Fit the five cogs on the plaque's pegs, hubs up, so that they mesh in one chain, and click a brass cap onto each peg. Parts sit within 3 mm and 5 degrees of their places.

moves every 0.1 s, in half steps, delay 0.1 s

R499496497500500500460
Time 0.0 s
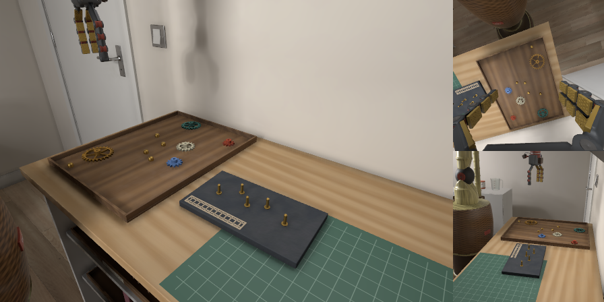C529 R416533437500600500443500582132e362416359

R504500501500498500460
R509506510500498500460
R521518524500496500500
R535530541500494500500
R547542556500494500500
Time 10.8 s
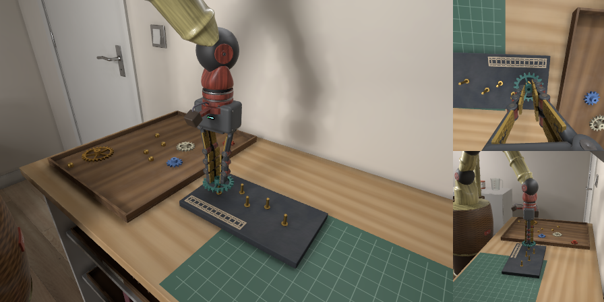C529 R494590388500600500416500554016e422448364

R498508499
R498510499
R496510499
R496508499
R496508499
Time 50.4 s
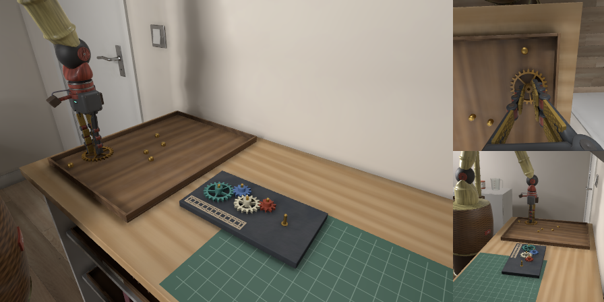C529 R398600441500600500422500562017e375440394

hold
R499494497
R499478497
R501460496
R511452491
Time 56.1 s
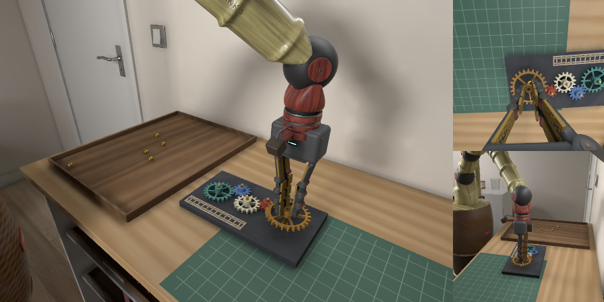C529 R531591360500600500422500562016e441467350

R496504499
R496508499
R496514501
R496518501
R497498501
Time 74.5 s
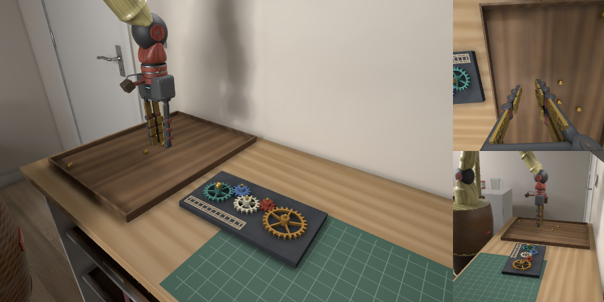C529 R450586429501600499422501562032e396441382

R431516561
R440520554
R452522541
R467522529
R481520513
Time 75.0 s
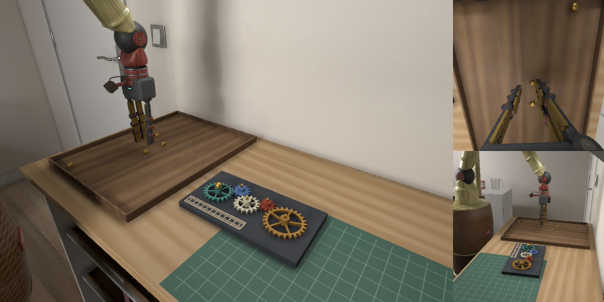C529 R437591442500600499422501562032e391443389

R492514504
R498506499
hold
hold
hold
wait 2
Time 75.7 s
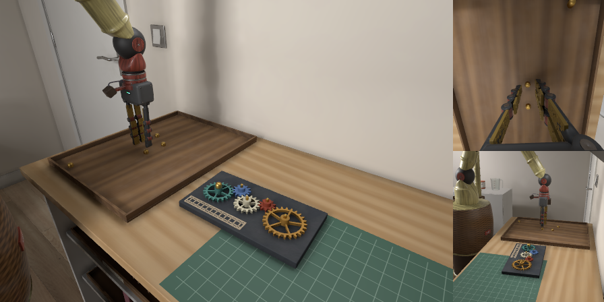C529 R435594444500600500422500562032e392445391

R502496494
hold
hold
hold
R499506497
R499514496
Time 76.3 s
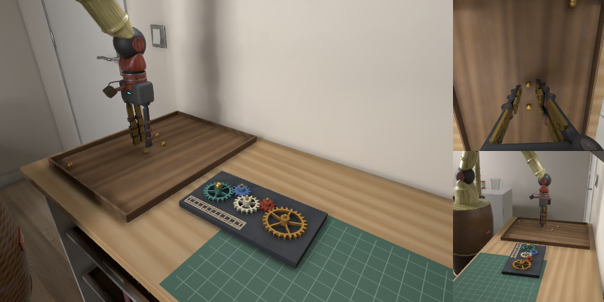C529 R435595443500600500422500562032e392445391

R499526496
R501528496
R499524497
R499516497
R499506497
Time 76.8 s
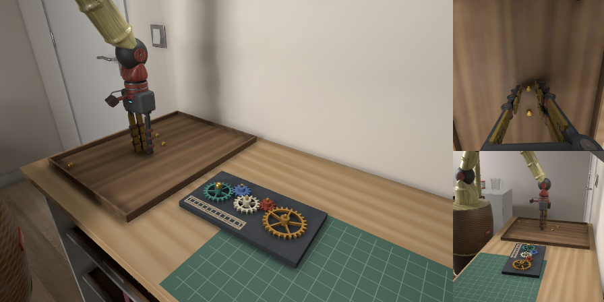C529 R435601443500600500422500562032e394449394

hold
hold
R499496497500500500468
hold
hold
hold
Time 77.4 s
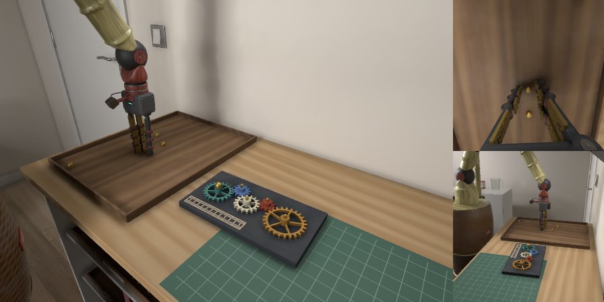C529 R435602443500600500422500562027e394449394

hold
hold
hold
hold
R501494498
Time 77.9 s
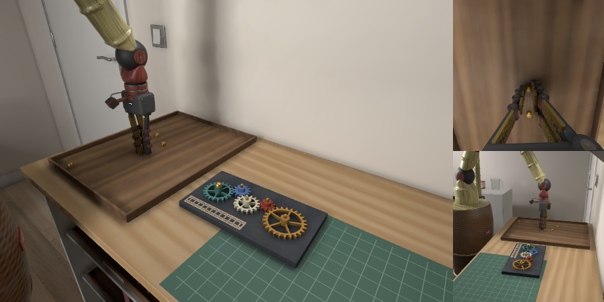C529 R435602443500600500422500562014e394449394

R501476498
R501458496
R504452493
R511456485500500500500
R534456474
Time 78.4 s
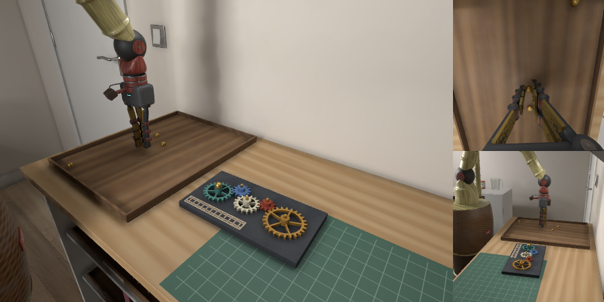C529 R436594442500600500422500562014e392444390

R554454459
R573458446
R580466436
R584476433
R586480434
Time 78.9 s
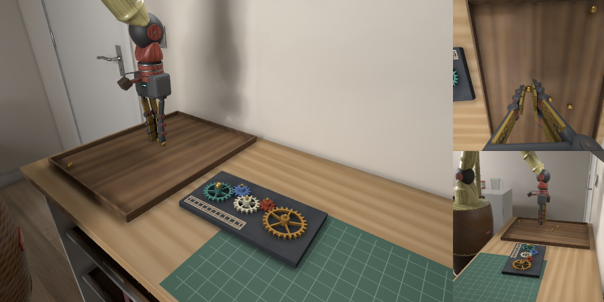C529 R454585429499600500422499562014e398441381

R587484434
R588488433
R587492430
R586494432
R588496433501500498500
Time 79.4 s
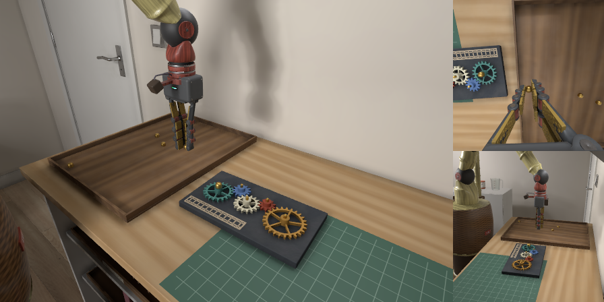C529 R477582412500600500422499562014e408444373

R586500432
R588504433
R586508434
R580512438
R571516446
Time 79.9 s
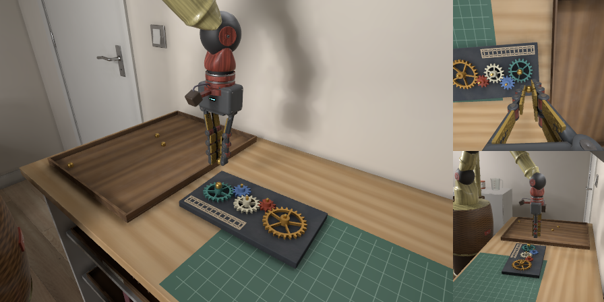C529 R499585395499600501422499562014e421451366

R555520457
R540524469
R523522482
R507518492
R498508499
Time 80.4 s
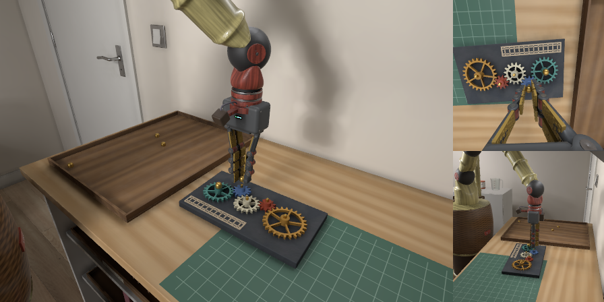C529 R509591387500600500422500562014e429458363

hold
hold
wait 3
R497496503
hold
hold
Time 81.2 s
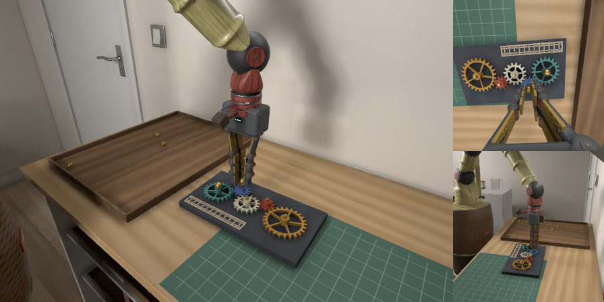C529 R509591388500600500422500562014e429458363

hold
R496498501
R494502500
R494504500
R496506499
R498506499
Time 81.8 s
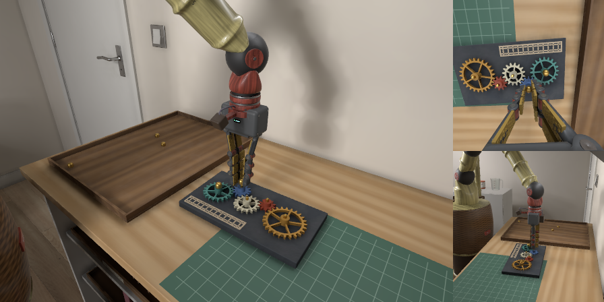C529 R508592388500600500422500562014e429458364

R498508499
hold
R497500501
hold
hold
R498502499
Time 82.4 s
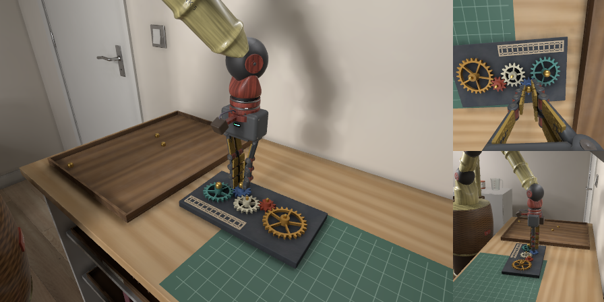C529 R508594388500600500422500562014e429459364

R497508501
R497510501
R496514501
hold
hold
R496504501
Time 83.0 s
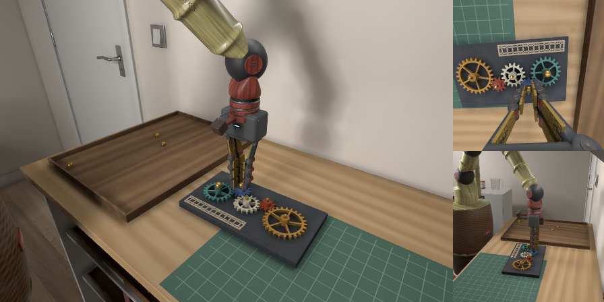C529 R509595388501600500422500562014e430460364

R496496501
R496494501
hold
hold
hold
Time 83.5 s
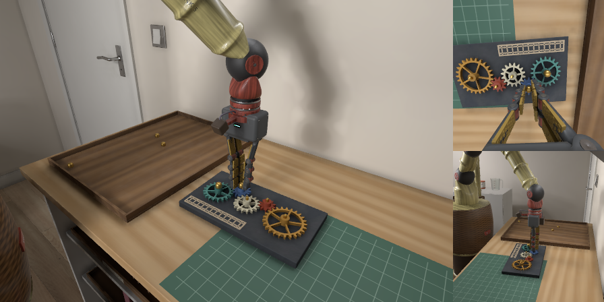C529 R509595388500600500422500562014e430459364

hold
R496494501500500500518
hold
hold
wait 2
R498496499
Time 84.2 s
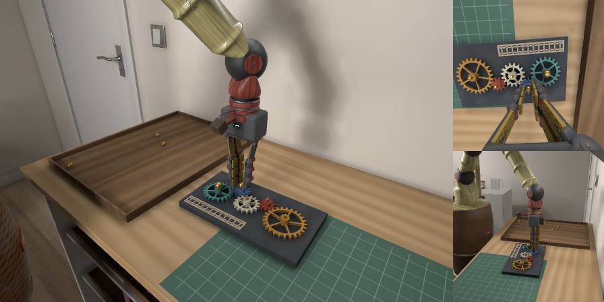C529 R508594388500600500421500562022e429459364

hold
hold
R498488499
R498472499
R492462506
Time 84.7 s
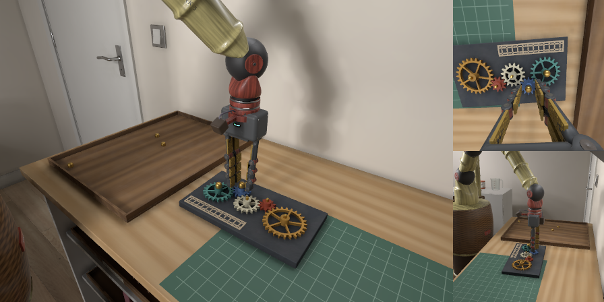C529 R508593388500600500422500562032e429458364

R482464515
R466472533
R448478554
R431480574
R421484583
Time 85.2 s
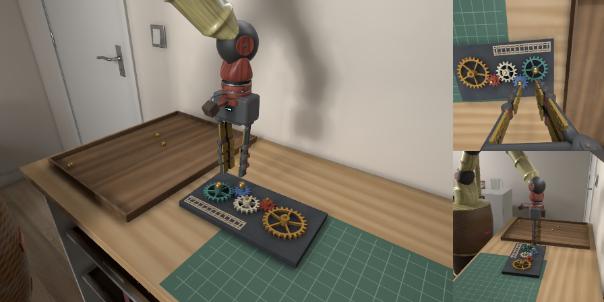C529 R501587396500600500422500562032e421452368

R418488586
R418492586
R418494586
R419496585
R419500585
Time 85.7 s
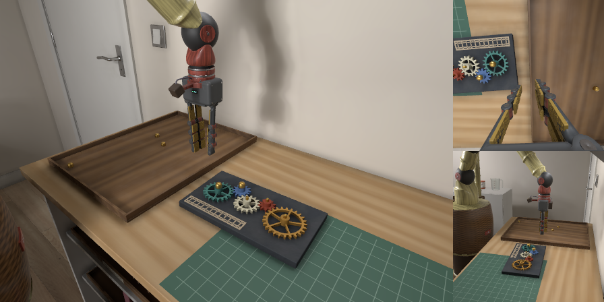C529 R480585419501600499422501562032e410447378

R419502585
R419506585
R419506585
R422510581
R428514577
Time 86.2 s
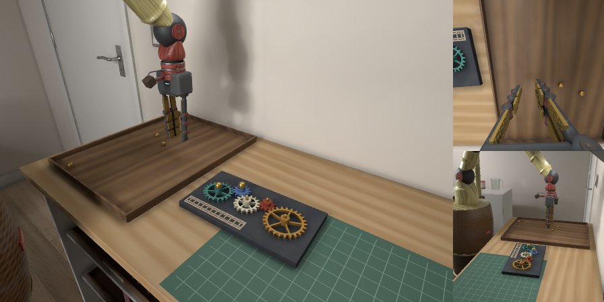C529 R460587442501600499422501562032e401447390

R437520568
R449524552
R465524535
R481520519
R492514506
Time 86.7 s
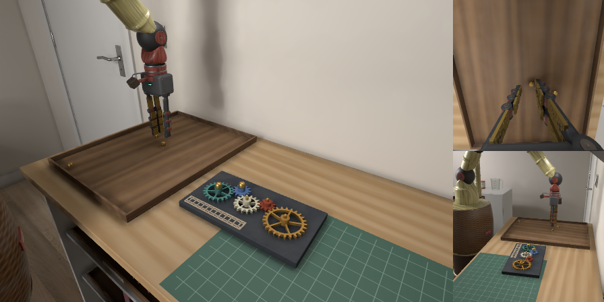C529 R447592456500600499422501562032e397451397

hold
hold
hold
hold
hold
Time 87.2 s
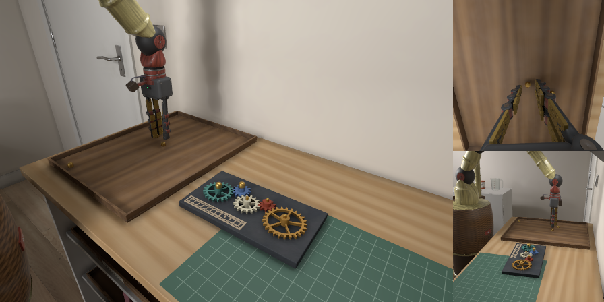C529 R446594457500600500422500562032e397452398

R501496496
R502496494
hold
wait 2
R499506497
R499514496
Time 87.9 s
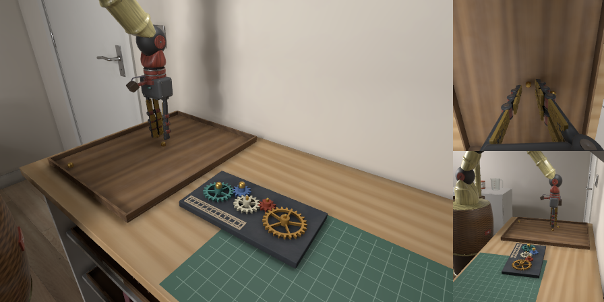C529 R446594457500600500422500562032e398452398

R499526496
R499528497
R499524497
R499514497
R499504496
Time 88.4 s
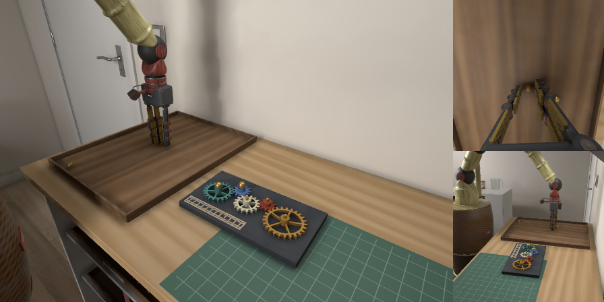C529 R446601457500600500422500562032e399456401

R499500496
hold
hold
R499496497500500500468
hold
hold
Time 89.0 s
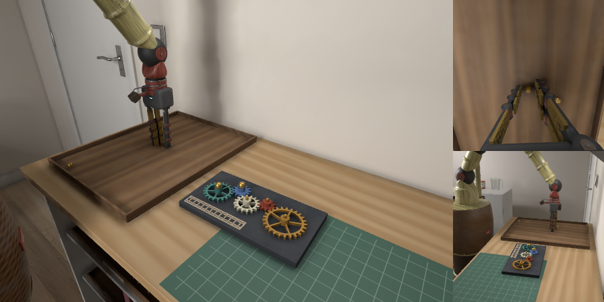C529 R446602456500600500422500562032e400456401

hold
hold
hold
hold
hold
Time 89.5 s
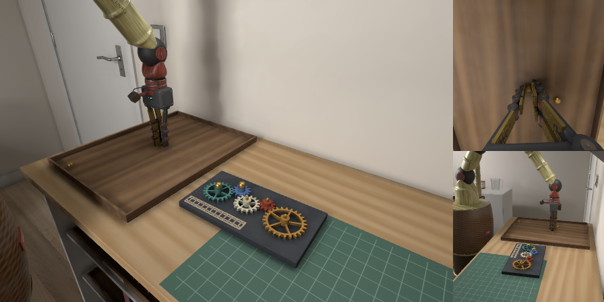C529 R446602456500600500422500562014e400456401

hold
hold
R499486497
R499468497
R502454494
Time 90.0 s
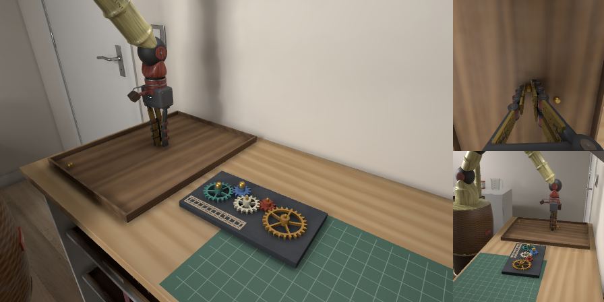C529 R446600456500600500422500562013e399455400

R506452489
R519456475
R536456455
R551460435
R560464421
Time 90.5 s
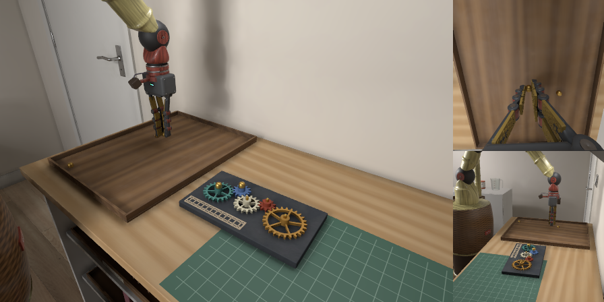C529 R453589448500600501421500562013e399448392

R564470416498498499500
R569476415498498499500
R569482415
R567486413
R567488413500498500500
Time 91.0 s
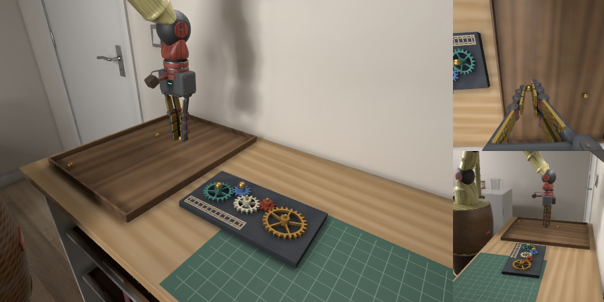C529 R470584427500600500421499561013e406445380

R569490414
R570492412
R570494412499498497500
R567498413
R567500415
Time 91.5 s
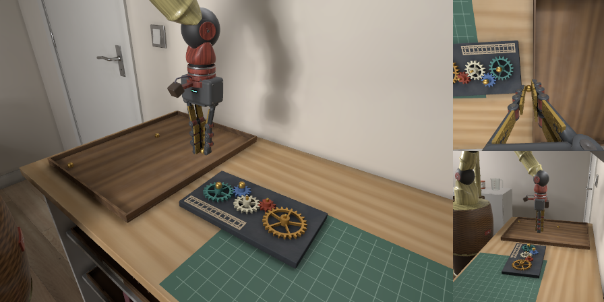C529 R488583404500600501420499560013e414447370

R567504415
R567506413
R566508417498498499500
R560512423
R549518436
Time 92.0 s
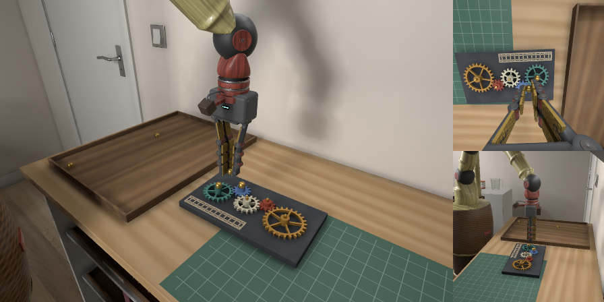C529 R505585383499600500419499559013e425453360

R537522451
R523522468
R510520484
R501512496
hold
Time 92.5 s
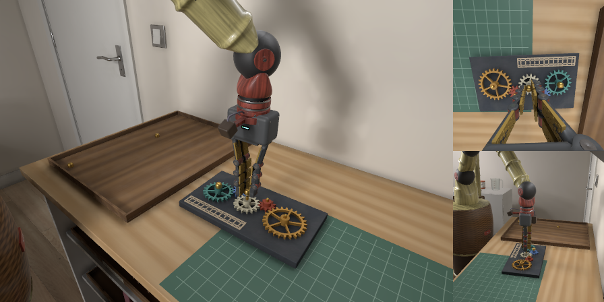C529 R511591375499600500419500559013e430458357

hold
hold
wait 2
R497496503
R495496503
R495496503
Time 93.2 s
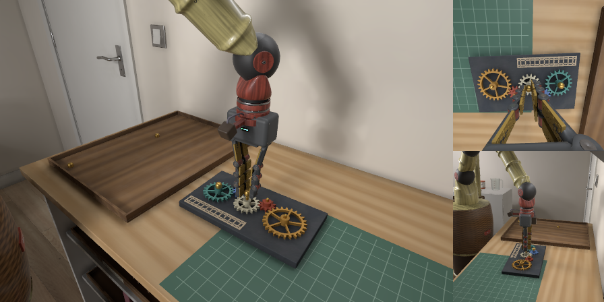C529 R511591375500600500419500559013e430458357

hold
hold
hold
R497500501501498498500
R497502503
R497504503
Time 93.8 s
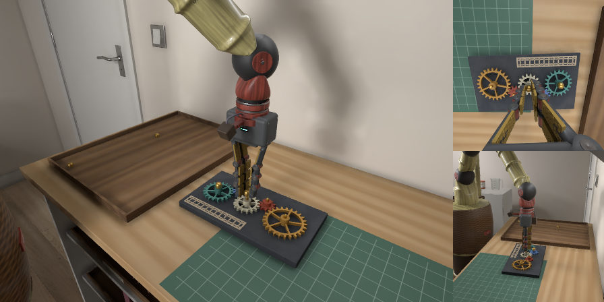C529 R511592376500600500419500558013e430458357

R497504501
R497506501
R497506501
R497504501
R496504501
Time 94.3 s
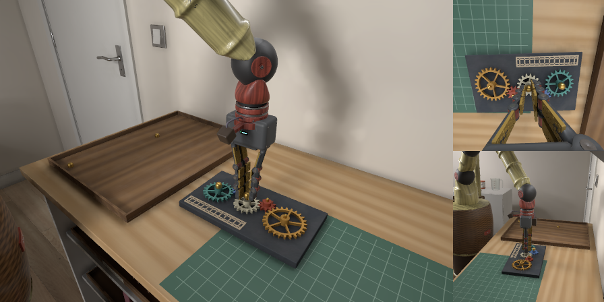C529 R511594376501600500419500558013e430459358

hold
hold
hold
R496500499
R496506501
R496510501
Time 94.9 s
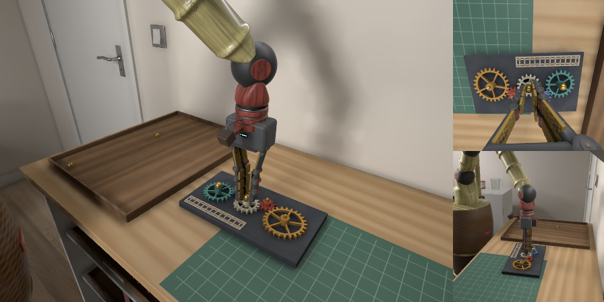C529 R511595376501600500419500558013e431459358

R496510501
R496510501
hold
R496500501
R496492501
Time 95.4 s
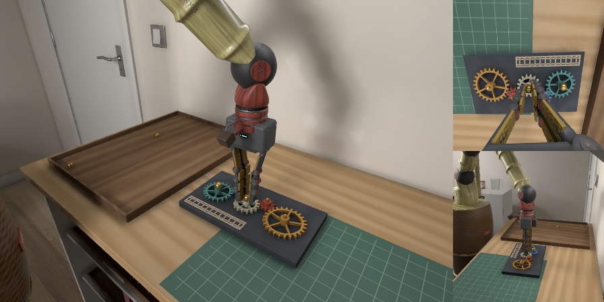C529 R511595376501600500419501558013e431460358

hold
hold
R496490501
hold
hold
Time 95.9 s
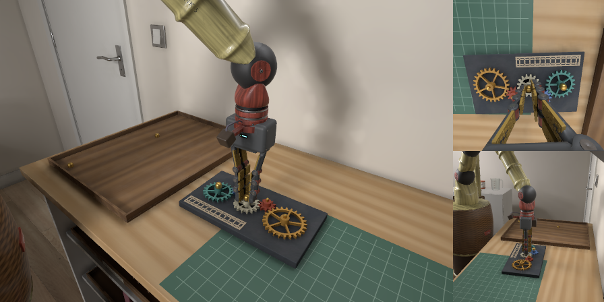C529 R511595376501600500419501558013e431459358

R496490501500500500519
hold
hold
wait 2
R500498500
hold
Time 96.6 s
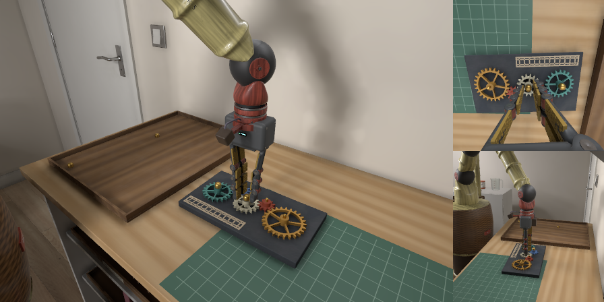C529 R511594376501600500419501558031e430459358

hold
R497488501
R496472501
R492462506
R484466516
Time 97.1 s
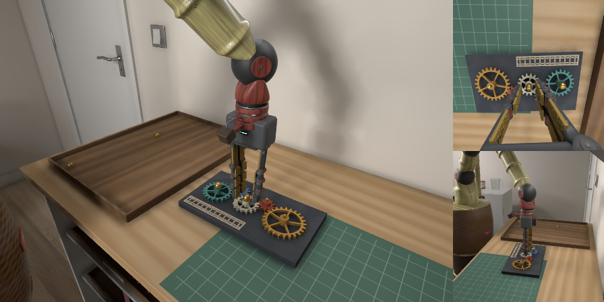C529 R511591376501600500419501558032e429457358

R471476535
R456480555
R442482571499502502500
R434482583
R428488588
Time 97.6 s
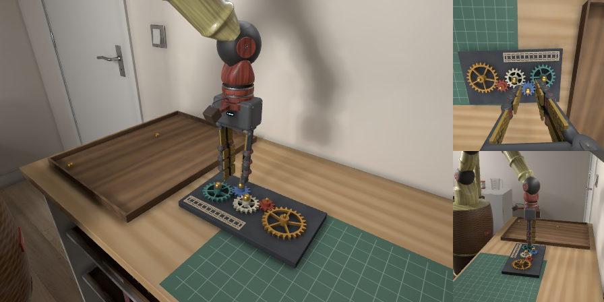C529 R502586389500600500419500559032e421451364

R428490588
R428492588502502501500
R428494588
R430494588
R430496588
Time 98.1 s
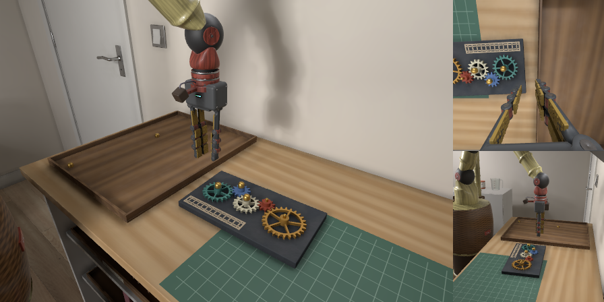C529 R484585412501600500420501560032e412447375

R430498588
R431498586502502501500
R431500586
R431502586
R431504586
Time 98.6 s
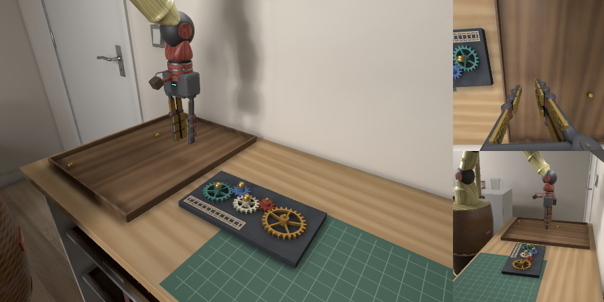C529 R466585435501600500420501561032e403447386

R431504585
R431504585502502501500
R431508585
R433512581
R438514576
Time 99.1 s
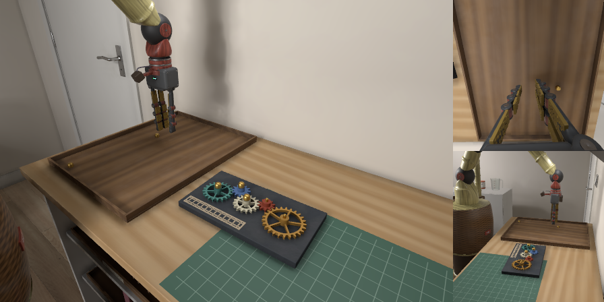C529 R449588458501600500421501561032e396450398

R448516567
R457518553
R471518535502502501500
R484516518
R494512506
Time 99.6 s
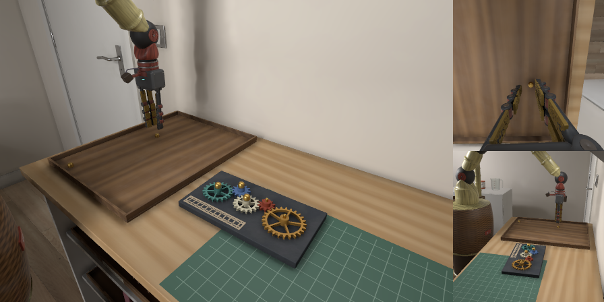C529 R437593473501600500422501562032e392455406

R496504501
hold
hold
hold
hold
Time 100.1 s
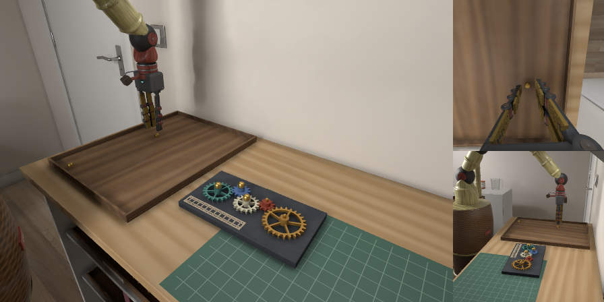C529 R437594474500600500422500562032e392456407

R501496496
R504496495
hold
hold
hold
R499504497
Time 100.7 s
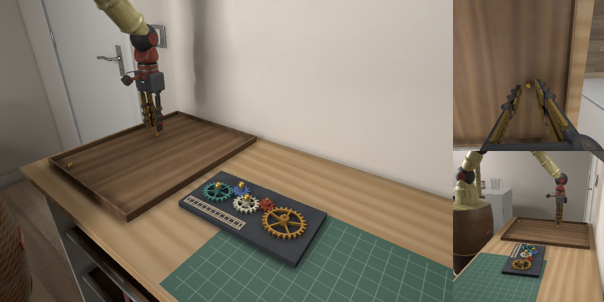C529 R437594473500600500422500562032e393456407

R501514496
R501526496
R501528498500500500500
R499524497
R499516497
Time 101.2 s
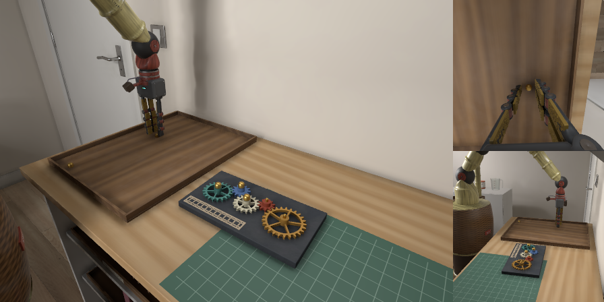C529 R438601473500600500422500562032e394460409

R499506497500500500500
hold
hold
hold
R499496496500500500468
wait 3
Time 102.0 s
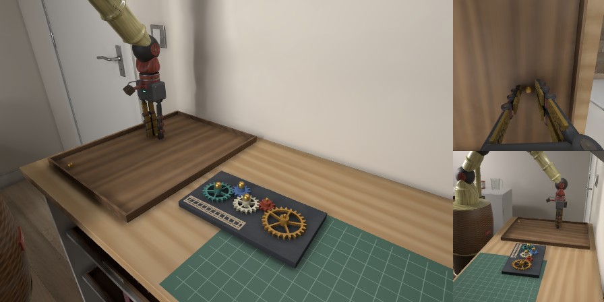C529 R438602473500600500422500562030e395460409

hold
hold
hold
hold
hold
